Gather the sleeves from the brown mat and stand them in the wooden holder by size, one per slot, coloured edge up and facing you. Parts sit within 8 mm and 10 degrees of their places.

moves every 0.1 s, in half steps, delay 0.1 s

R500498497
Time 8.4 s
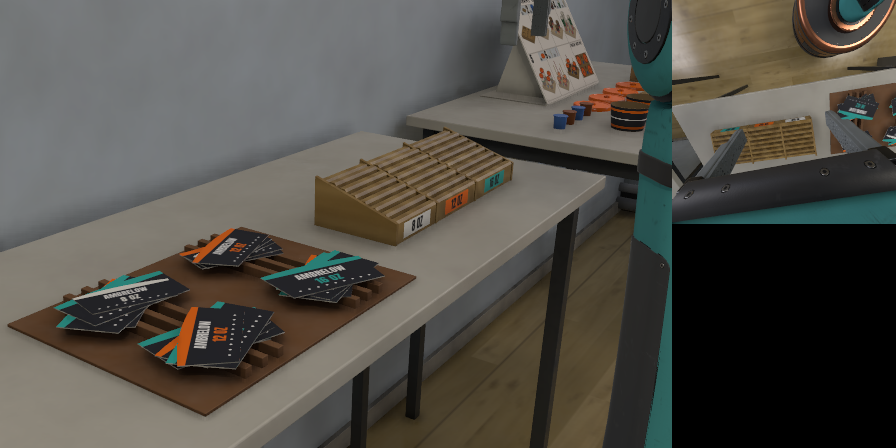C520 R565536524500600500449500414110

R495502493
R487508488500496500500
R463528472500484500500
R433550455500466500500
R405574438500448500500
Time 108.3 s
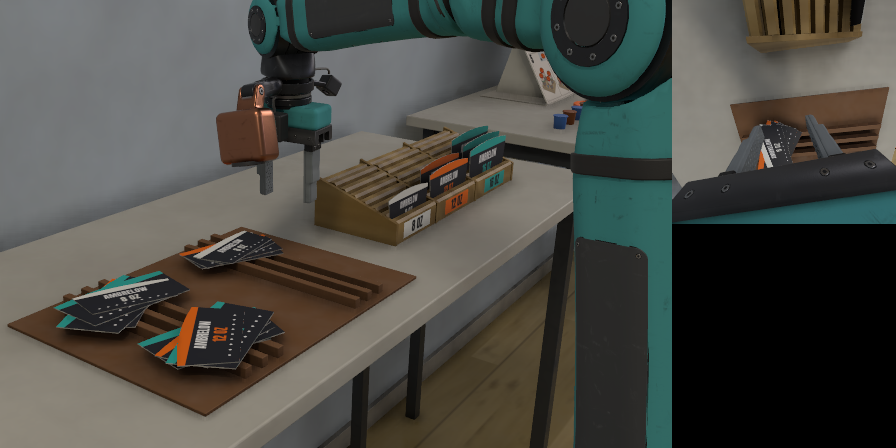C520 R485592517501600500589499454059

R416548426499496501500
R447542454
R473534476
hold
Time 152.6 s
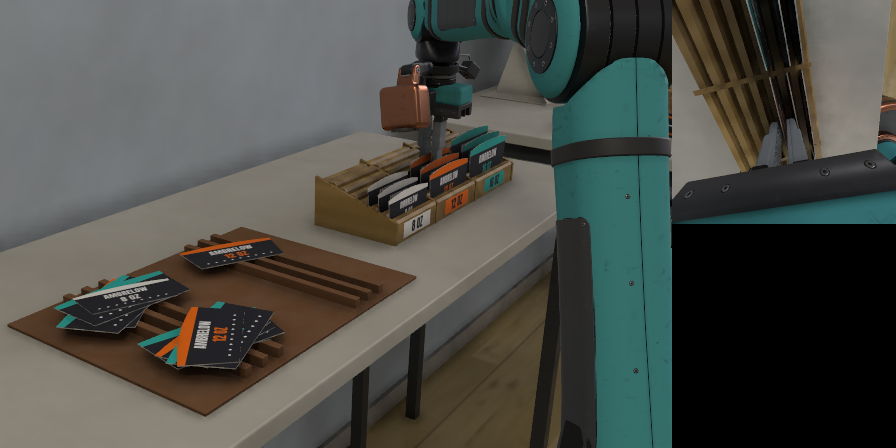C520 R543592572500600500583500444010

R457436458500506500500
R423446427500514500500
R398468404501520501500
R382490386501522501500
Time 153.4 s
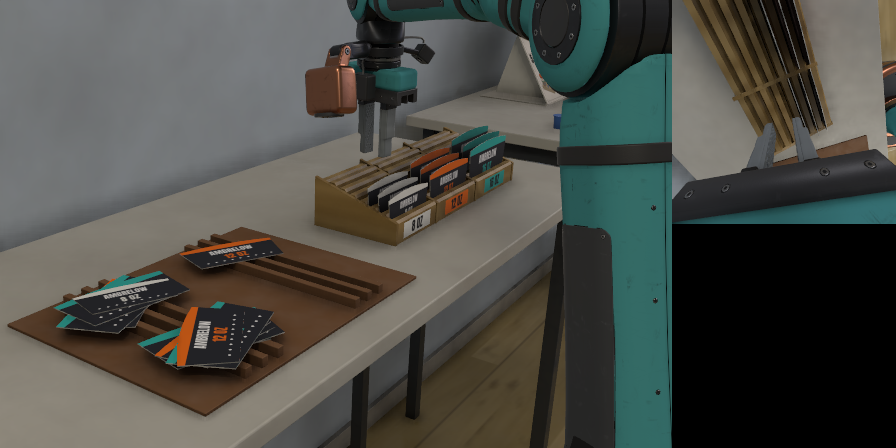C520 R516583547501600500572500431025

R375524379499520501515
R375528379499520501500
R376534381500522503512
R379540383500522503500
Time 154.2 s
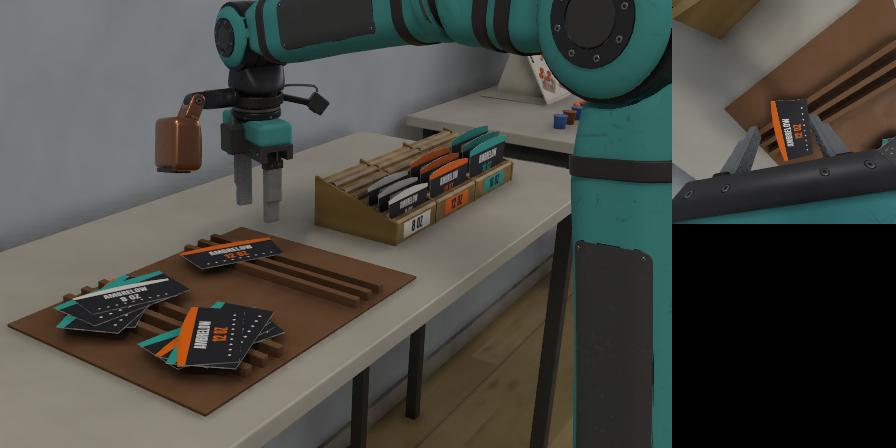C520 R476595510501600501553500415068

R479538478
R494520492
hold
hold
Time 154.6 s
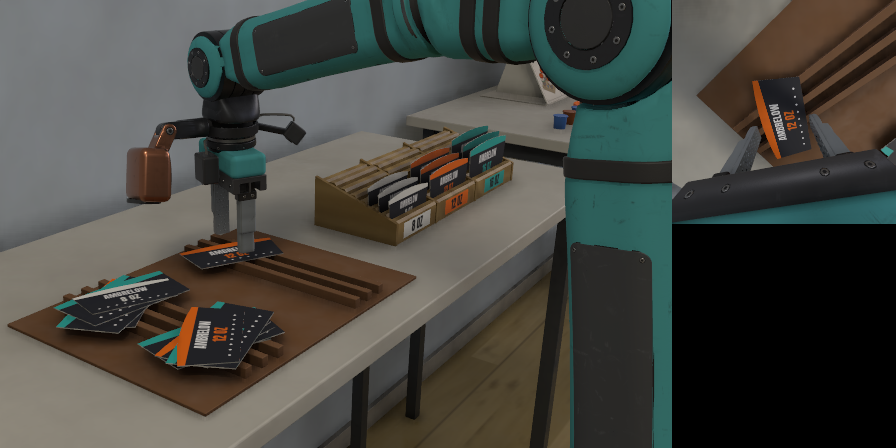C520 R471602505500600500551500414068

hold
R501508499
R501516499
R501518499
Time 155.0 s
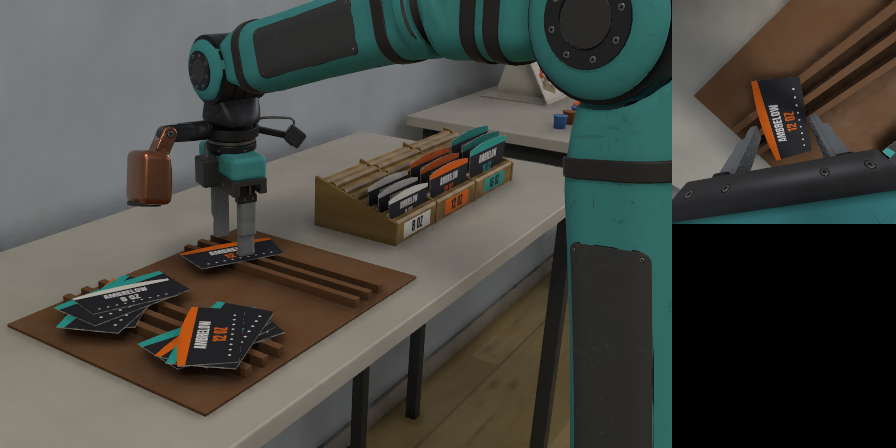C520 R471603505500600500551500414068

R500514497
hold
hold
hold
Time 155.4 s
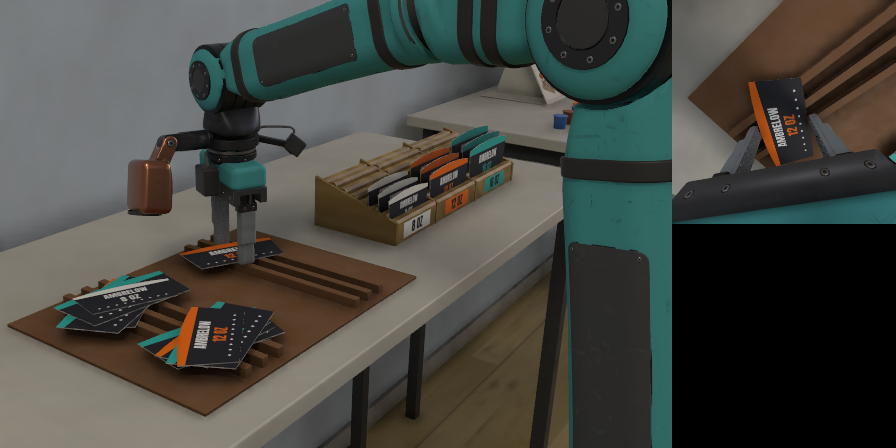C520 R471606505500600500551500414068

R501498499500500500492
hold
R501498499500500500492
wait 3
R501492499
R506482497500502500500
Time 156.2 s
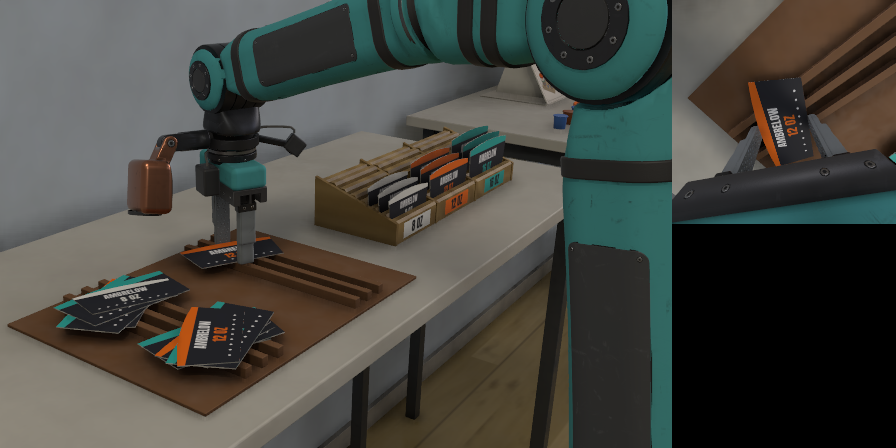C520 R471606505500600500551500414065

R525472493500512500500
R551464489500526500500
R574468484500552500500
R590476482500576500500
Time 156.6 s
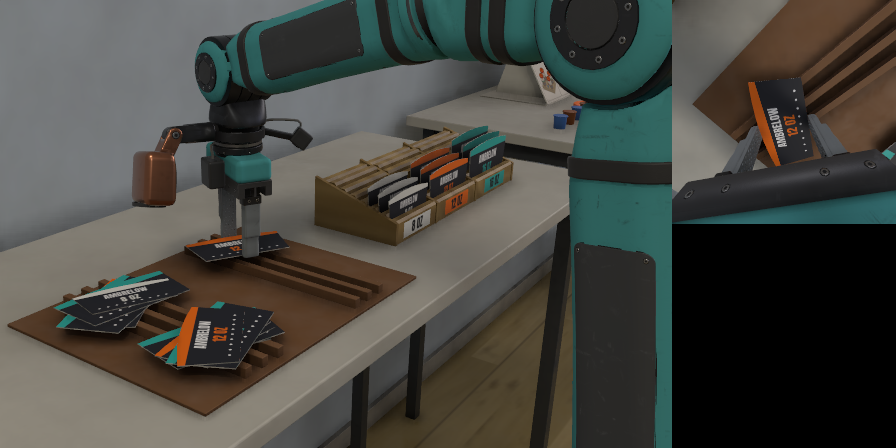C520 R474603504500600500546500411065

R597488480501594499500
R598492482501602499500
R601496482501604499500
R605496483500604500500
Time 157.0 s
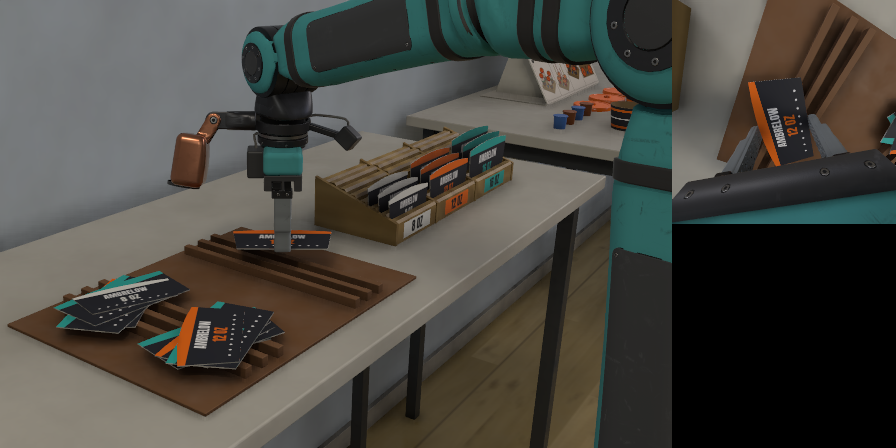C520 R489600501500600500499500400065

R611498485500604500500
R617500488501604499500
R619502495501606499500
R620504502501606499500
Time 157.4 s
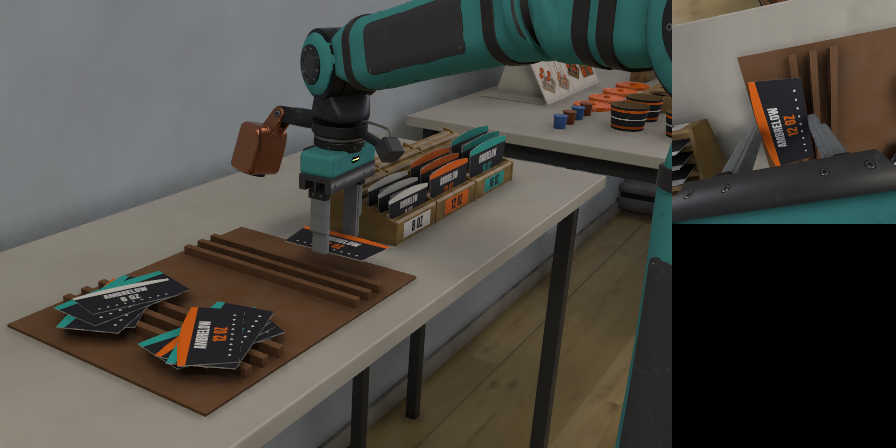C520 R507600499499600500442499419065

R621504510501606499500
R618506516500604497500
R613508525500604497500
R607510531500604497500
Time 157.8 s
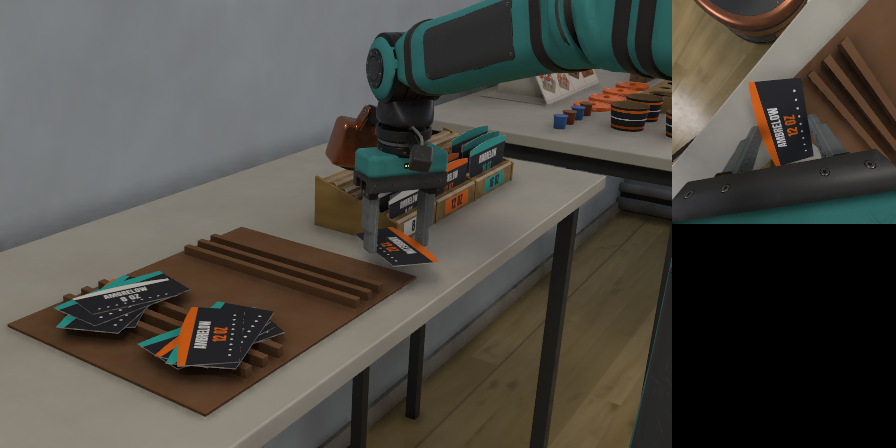C520 R527601501499600500405499467065

R601512535501604499500
R597512540501602499500
R591516543501588499500
R583520546500570497500
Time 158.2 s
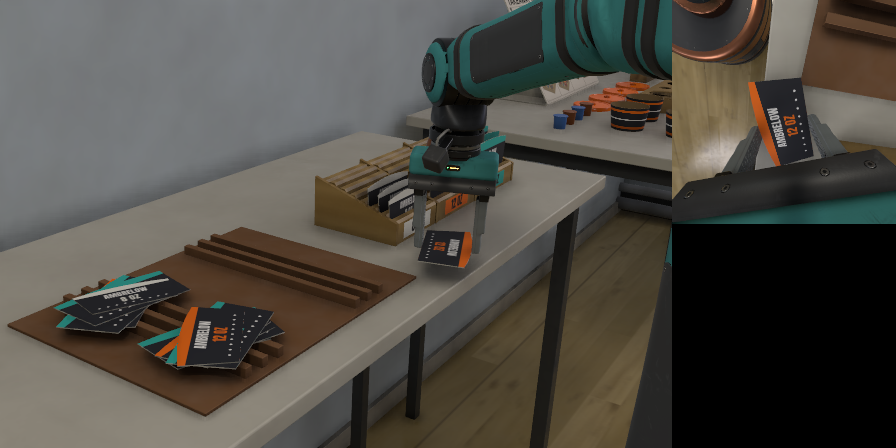C520 R544603506499600500404499527065

R565526538500542497500
R544528526
R523524513501506499500
R509518505
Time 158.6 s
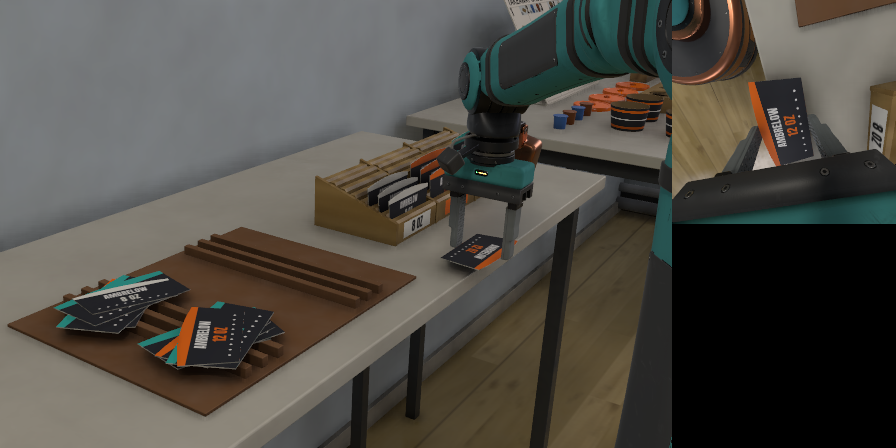C520 R556607513500600500417500556065

hold
R501502499500500500510
hold
hold
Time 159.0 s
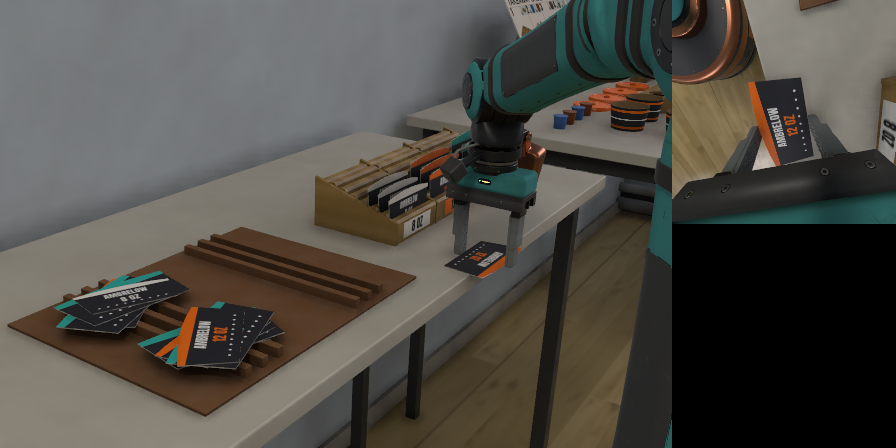C520 R557610514500600500417500556074

hold
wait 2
R501492499506500508500
R501488499512500516500
R504482496520500529500
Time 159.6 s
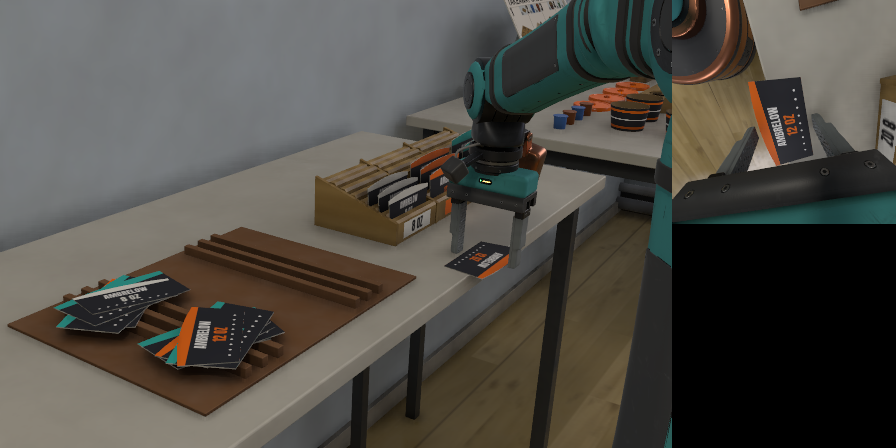C520 R557609514497600502417496556075

R505482494526500537500
R507484493529500543500
R511488491532502545500
R512492490532502545500
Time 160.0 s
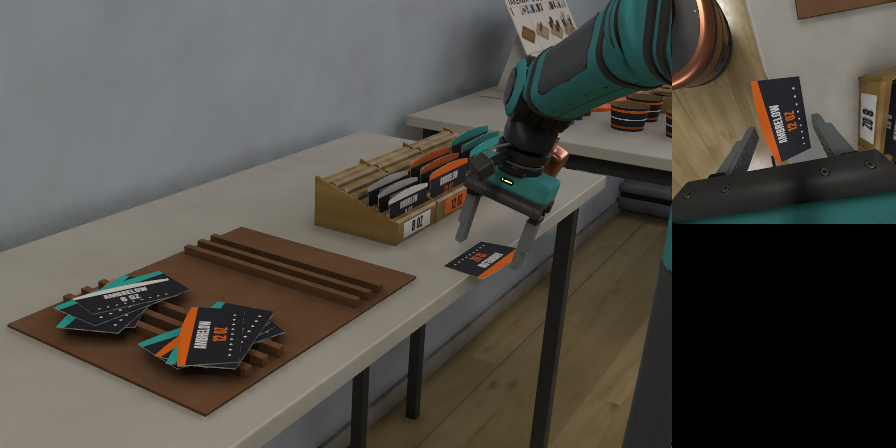C520 R557607513477596515420473554075

R515494489533502544493
R515496489533500544500
R515498489533500544493
R514500488532500545500
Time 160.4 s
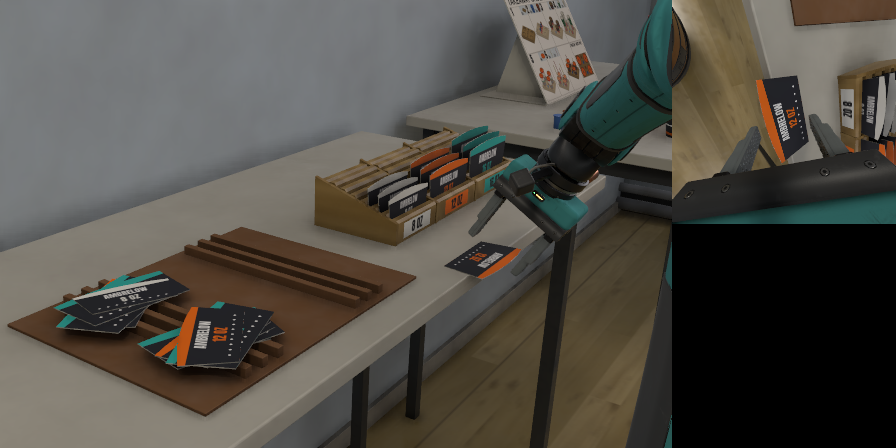C520 R560607512454583532431444547061

R512502490532500545493
R511504491532500545500
R508504494532500545491
R506504497532502545500
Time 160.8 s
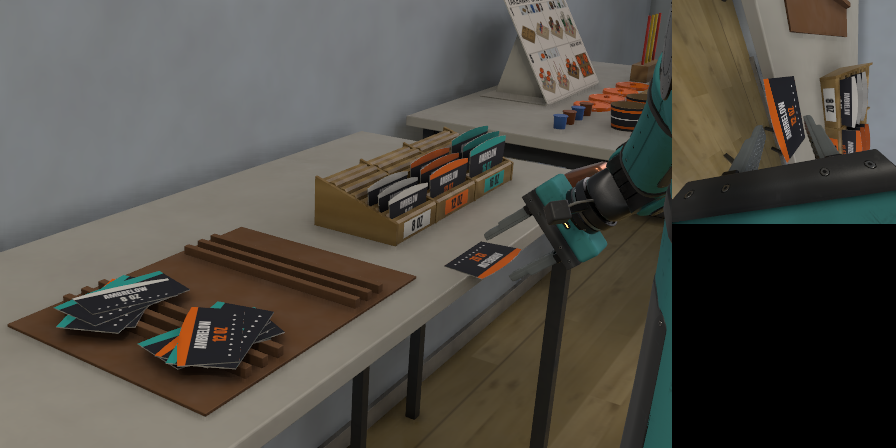C520 R561607510435562544449421535045

R501504499530502547491
R494502503530500547500
R490500507530500544494
R485496511527500538500
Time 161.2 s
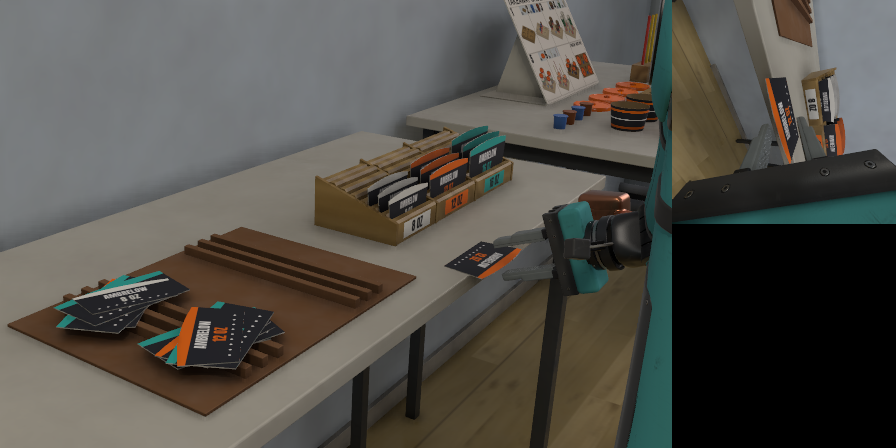C520 R561608511422534553472406519030

R486496509521500530500
R489496506512500519500
R496496502507500510470
R499496499
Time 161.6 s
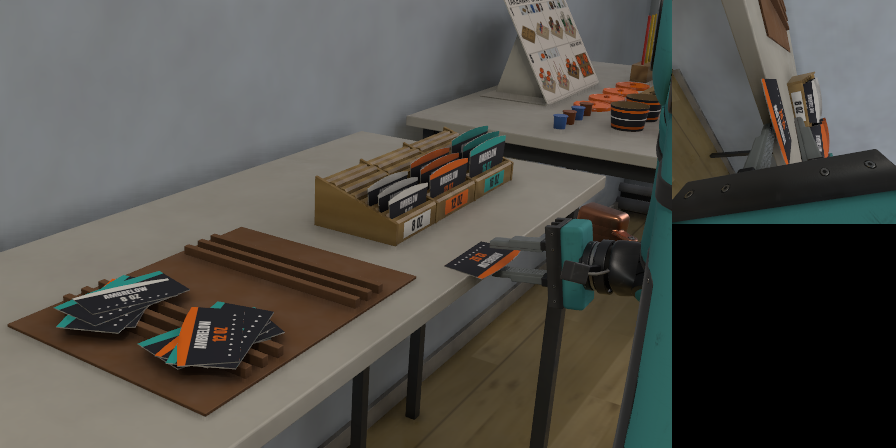C520 R559608512419515556488401509019

hold
hold
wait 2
R500486497
R499470501500500497500
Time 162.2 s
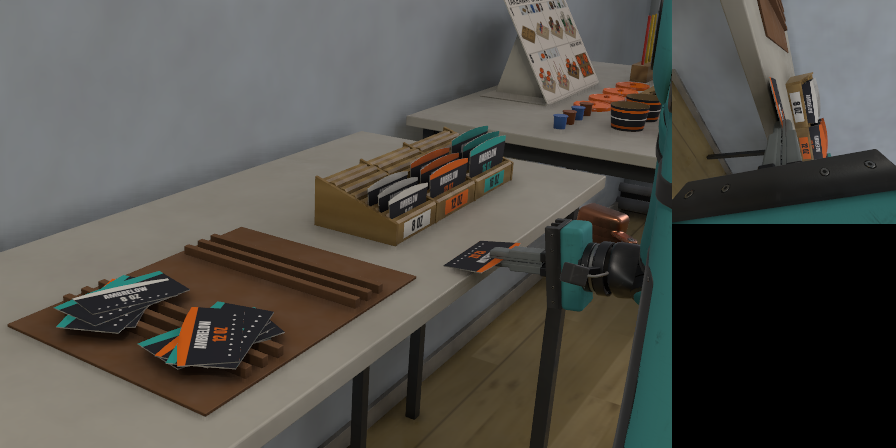C520 R559608512419514556488401507000

R495446514505496477500
R491428530512492454500
R489426542525484431500
R488432546533476419500
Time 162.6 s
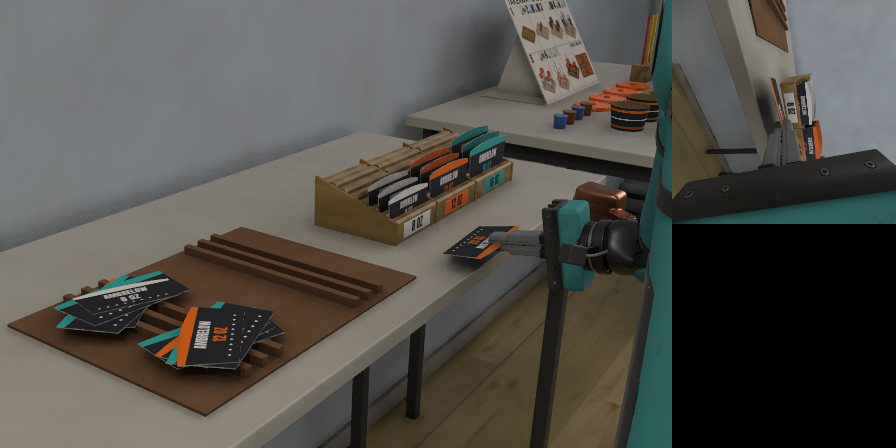C520 R558601515419521555478403505000

R488442549540468415500
R487446550542460413500
R484450553542454416500
R484452556539448419500
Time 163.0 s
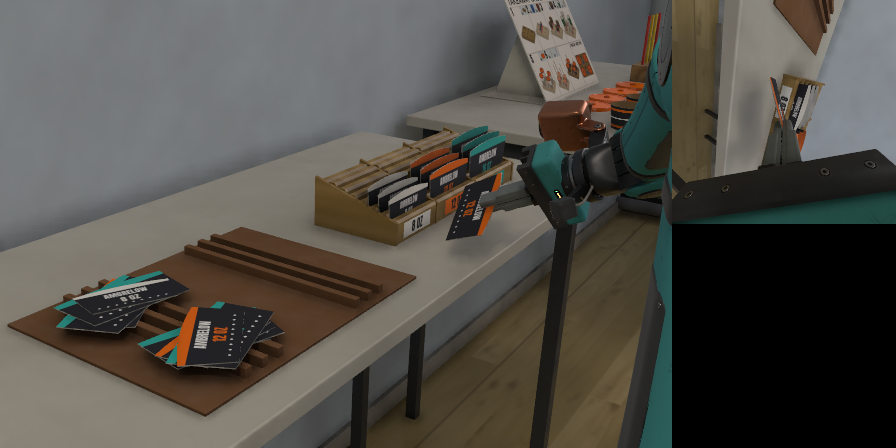C520 R556592523427547549437425479000

R483454560536444422500
R481456562534440425500
R479456565529434427500
R479458565524430430500
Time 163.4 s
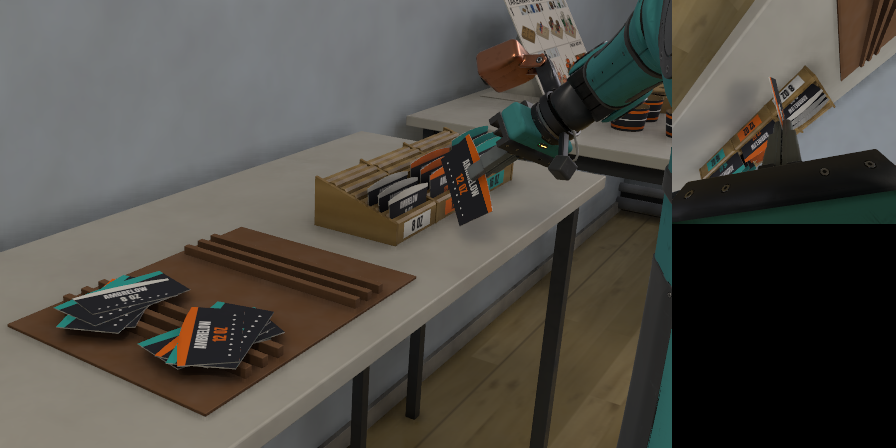C520 R553584533440569541424467444000

R477460566521426433500
R476462568516424436500
R476466568513420439500
R476468568507416442500
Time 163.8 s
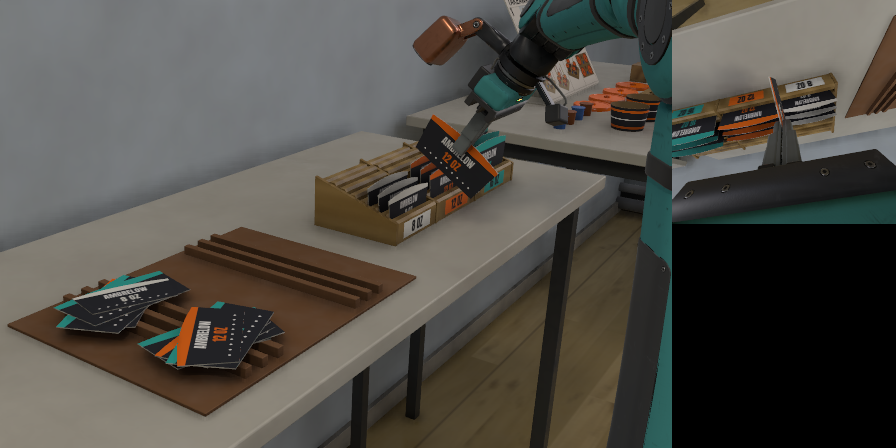C520 R549578544457586529449503414000

R475470566502414445500
R475472566499412448500
R474476563495410452500
R477480560491408457500
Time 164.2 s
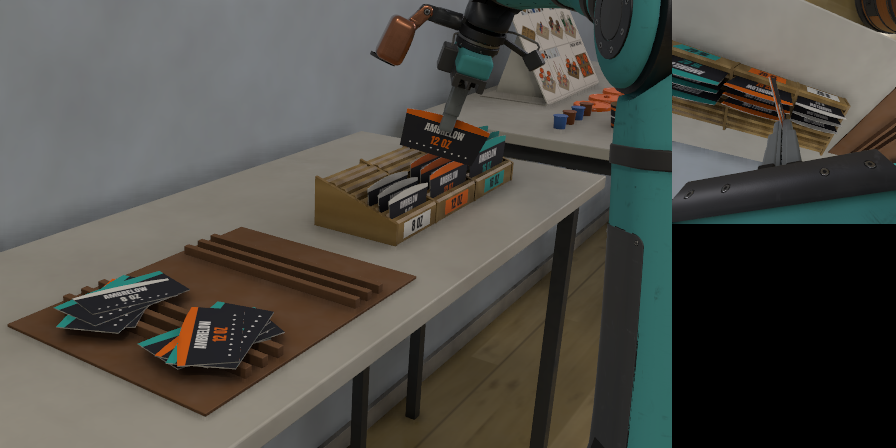C520 R545573556477596515499515401000

R478482556490404464500
R480486555490404472500
R484490556493406480500
R485498554497416489500
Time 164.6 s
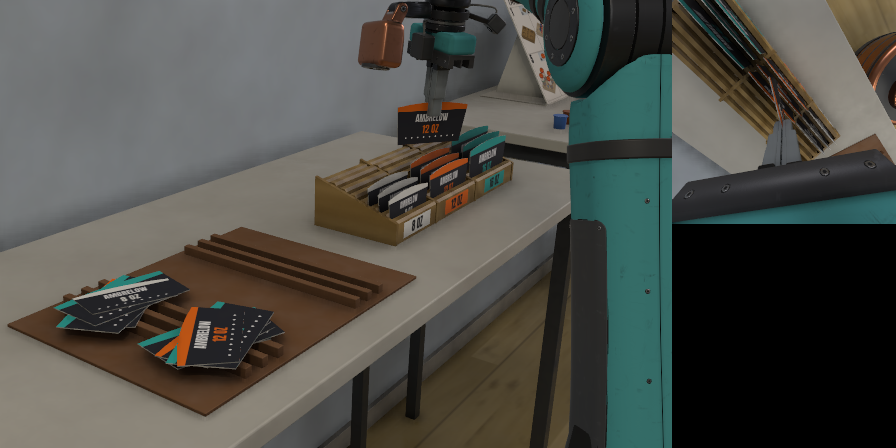C520 R541570566495600503554505416000

R492510539497442494500
R497520519499468499500
R500516503
hold
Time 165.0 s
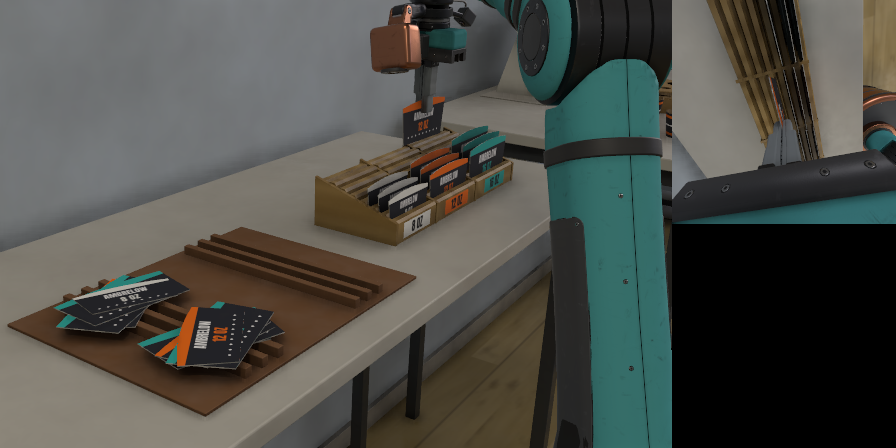C520 R539572574499600500582500442000

R501500499501500499500
hold
hold
hold
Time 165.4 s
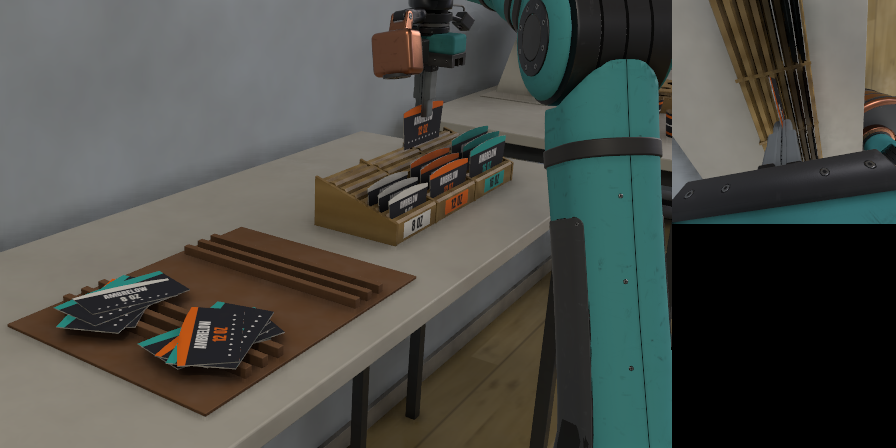C520 R539573574500600500583500444000

R500518497
R500538497
R500550497
R501550499
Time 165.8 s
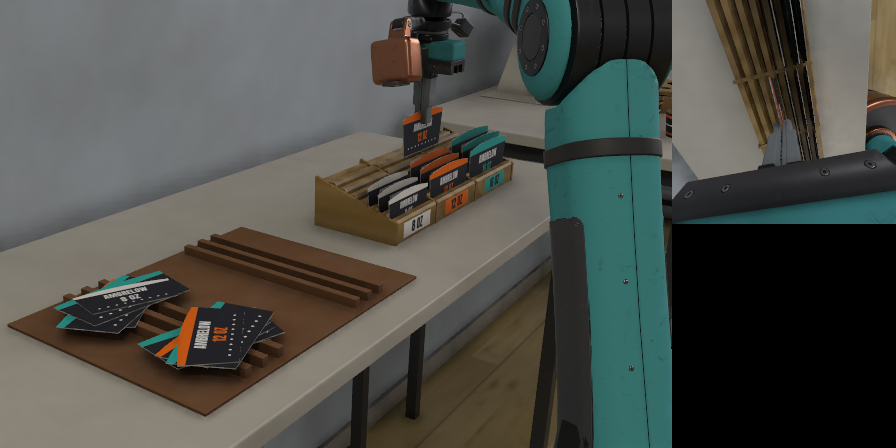C520 R539577574500600500583500444000

R501544499
R501542499
R500540497
R501536496
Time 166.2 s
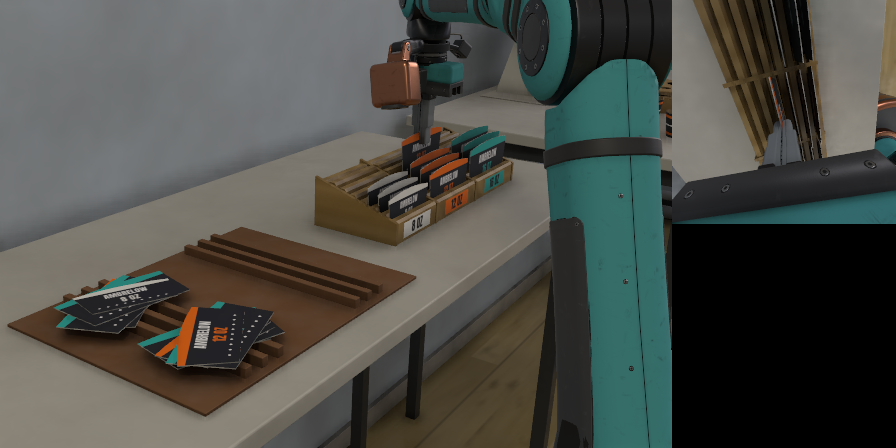C520 R539585574500600500583500444000

R501528496
R501518496
R500508497
R500502497500500500510
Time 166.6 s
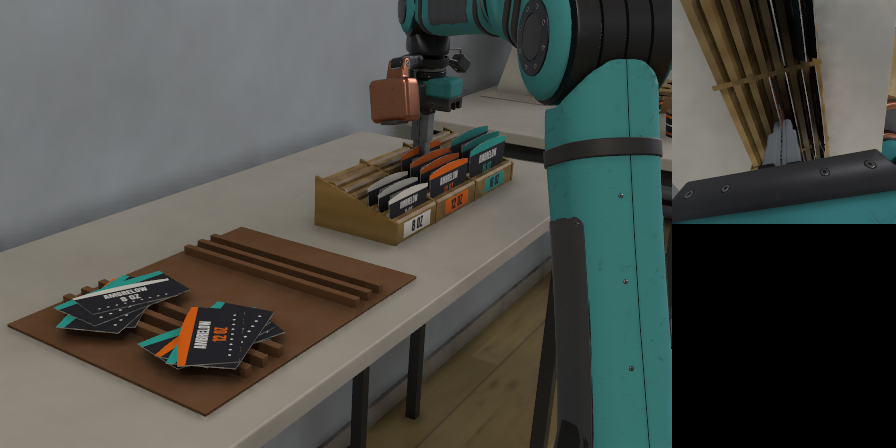C520 R539590574500600500583500444000

R501498499
hold
hold
hold
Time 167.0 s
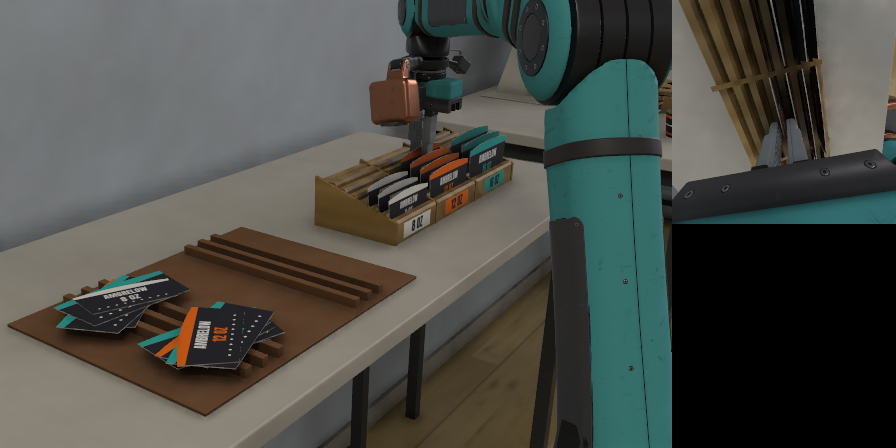C520 R539591574500600500583500444010

hold
R500484497
R498470493
R486450471500498500500
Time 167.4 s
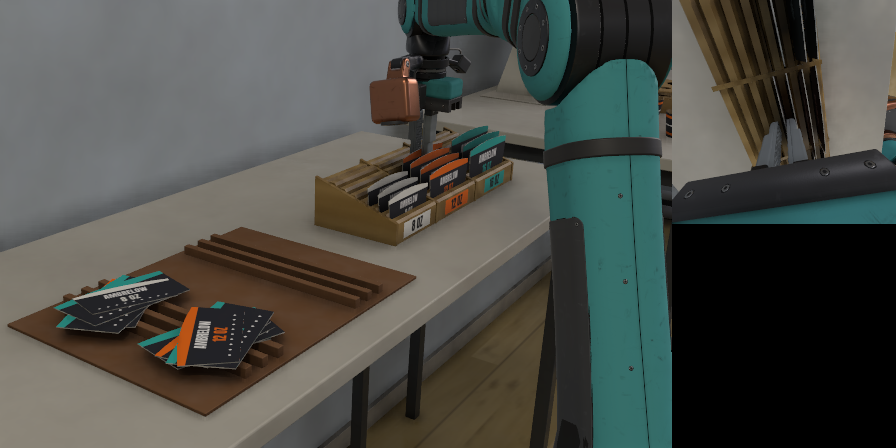C520 R539590574500600500583500444010

R471440440500494500500
R450452400500488500500
R433472368500480500500
R424494349500476500500
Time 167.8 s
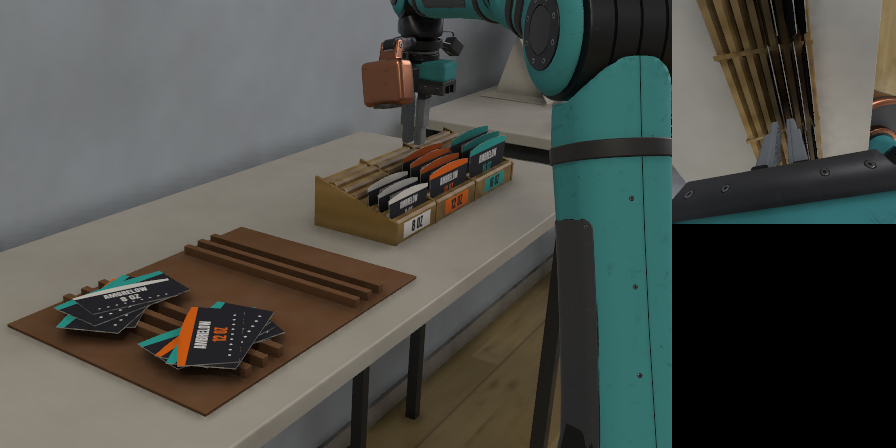C520 R534582564500600500585500447010

R422504342500474500507
R421510341500476500500
R421512341499476501512
R421514341499478501500
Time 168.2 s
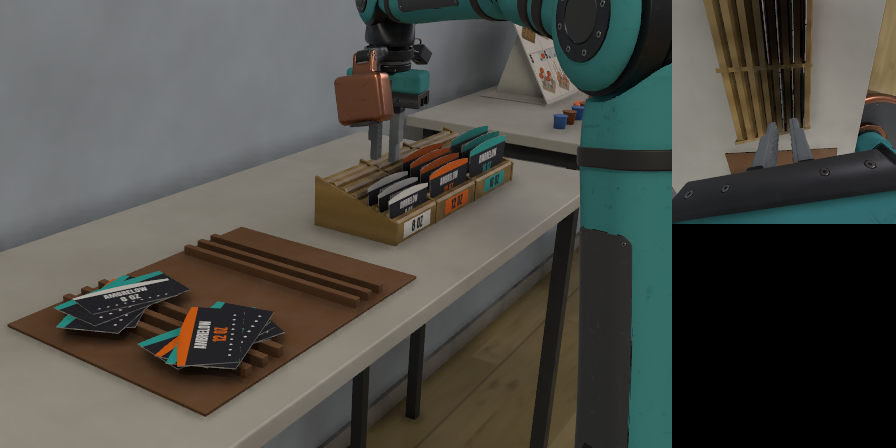C520 R520583538501600501591500460027

R421516341499478501511
R421518341499478501500
R418518341499478501510
R420520342499478501500
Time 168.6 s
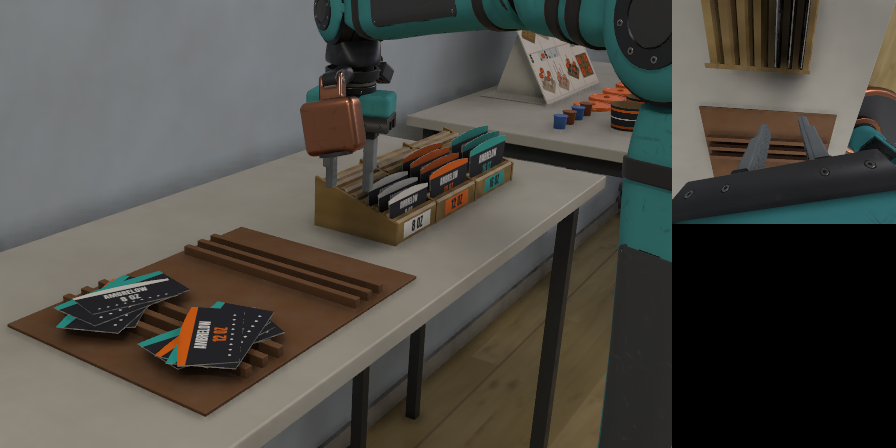C520 R507586512501600501596500472049

R421520341499478501510
R421522341499478501500
R421524341499478501508
R421526343499476501500
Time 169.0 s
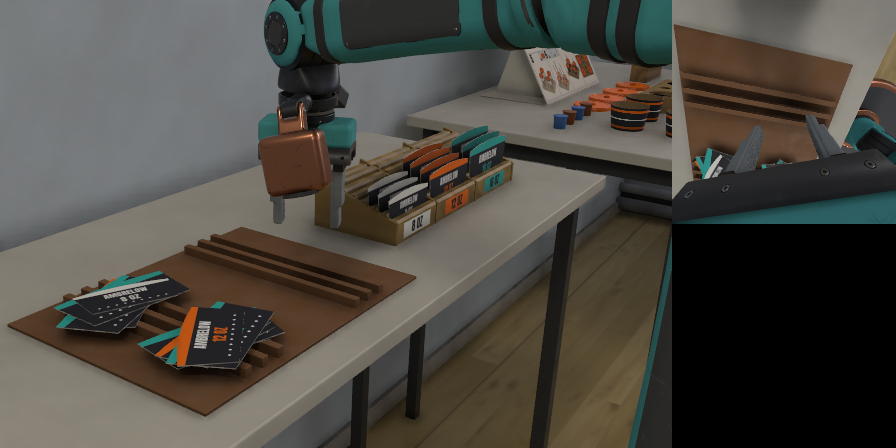C520 R494590486501600501599500484068

R421528346499476501500
R423530348499474501500
R424532352499476501500
R435532370499480501500
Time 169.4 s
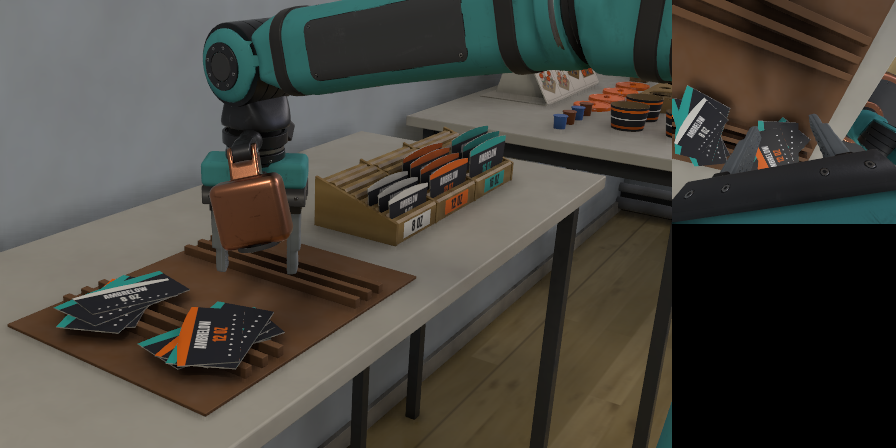C520 R479596458501600501600499500068

R447534395497486500503
R467530432
R481526464
R492516488
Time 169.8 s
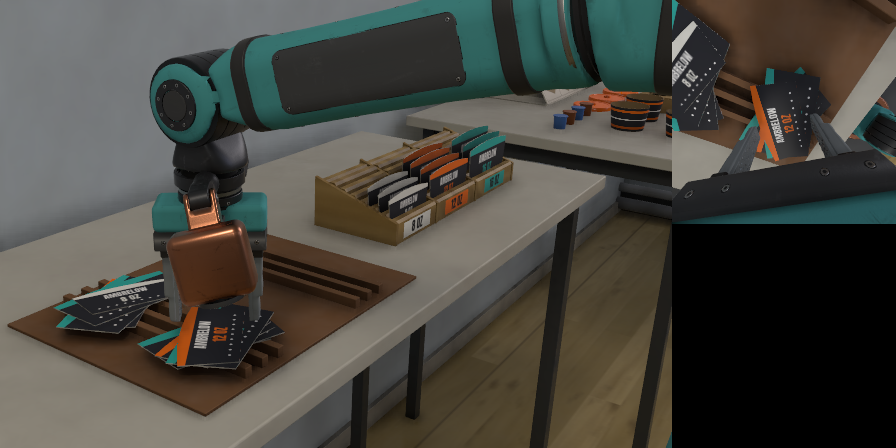C520 R473601444501600501600499506071

hold
hold
R501498499
hold
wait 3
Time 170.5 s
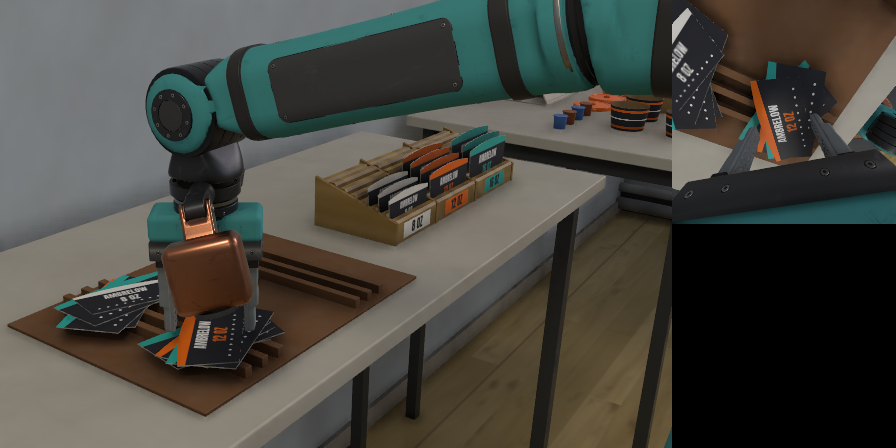C520 R472602444501600500600499506071

R501504499
R500510500
R500514500
R500510500
R501506499
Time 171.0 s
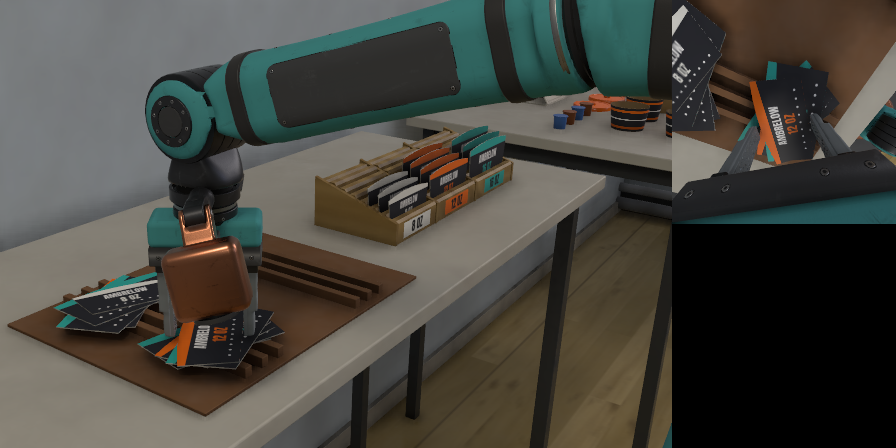C520 R472604444501600500600499506071

hold
hold
R503498500500500503492
hold
hold
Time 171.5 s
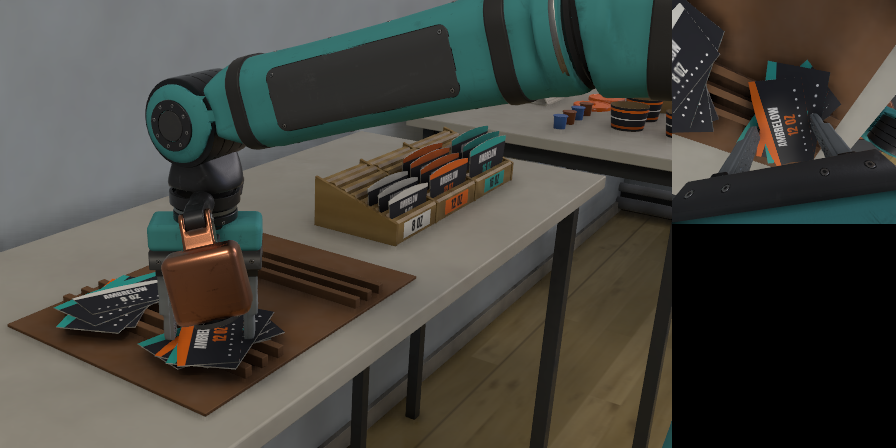C520 R472605444500600500600500506071

R501498499500500500500
hold
hold
R500498500500500500492
